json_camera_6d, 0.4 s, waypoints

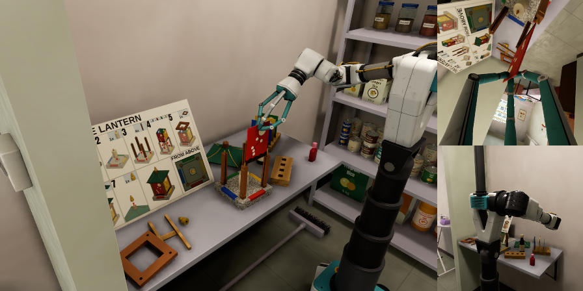R 144 -66 1079, -61 79 -7, 60 39 -70, 0, tips 0 -7 199, 6 4 199, -3 4 199. Base. Camera 808, 1 -86 -50
{"arm": {"position": [0.144, -0.066, 1.079], "rotation": [0.524, 0.469, 0.711, 0.598, 0.392, -0.699], "gripper": 0.000, "thumb": [0.000, -0.007, 0.199], "index": [0.006, 0.004, 0.199], "middle": [-0.003, 0.004, 0.199]}, "base": [0.000, 0.000, 0.000]}

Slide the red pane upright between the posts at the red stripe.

{"arm": {"position": [0.143, -0.060, 1.083], "rotation": [0.524, 0.469, 0.711, 0.598, 0.392, -0.699], "gripper": 0.000, "thumb": [0.000, 0.003, 0.195], "index": [-0.007, -0.004, 0.193], "middle": [0.008, -0.003, 0.194]}, "base": [0.000, 0.000, 0.000]}
